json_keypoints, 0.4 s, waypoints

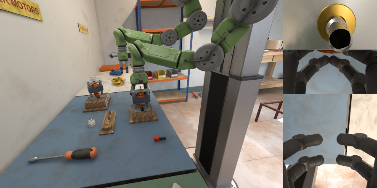R 453 -283 981, 0 0 -100, 1 -100 0, 18, tips 18 -17 131, 18 17 130, -18 17 131, -18 -17 131. L 379 -6 891, 1 1 -100, 100 -1 1, 11, tips 16 14 146, 18 -13 146, -18 -7 146, -18 6 146. Base. Camera 434 630 1174, -9 -92 -37, -99 12 -6
{"right": {"points": [453.0, -282.9, 1101.5, 453.1, -263.4, 981.5, 453.4, -301.8, 981.4], "thumb": [18.4, -17.1, 130.6], "index": [18.4, 17.4, 130.1], "middle": [-18.4, 17.0, 130.7], "ring": [-18.4, -17.1, 130.8]}, "left": {"points": [378.0, -7.2, 1011.4, 394.8, -6.0, 891.6, 363.8, -5.7, 891.2], "thumb": [16.3, 13.9, 145.8], "index": [18.4, -13.1, 146.4], "middle": [-18.4, -7.3, 146.4], "ring": [-18.4, 6.1, 146.3]}, "base": [0.0, 0.0, 0.000]}

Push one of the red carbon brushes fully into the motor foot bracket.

{"right": {"points": [452.9, -285.4, 1100.7, 453.0, -265.7, 980.8, 453.4, -304.2, 980.7], "thumb": [18.4, -17.0, 130.5], "index": [18.4, 17.5, 130.1], "middle": [-18.4, 16.9, 130.8], "ring": [-18.4, -17.4, 130.0]}, "left": {"points": [377.8, -9.9, 1011.0, 401.8, -8.6, 891.3, 356.3, -8.1, 890.8], "thumb": [18.2, 23.0, 146.3], "index": [18.4, -20.8, 146.6], "middle": [-18.4, -18.3, 146.6], "ring": [-18.4, 18.6, 146.7]}, "base": [-0.1, -0.6, -0.002]}
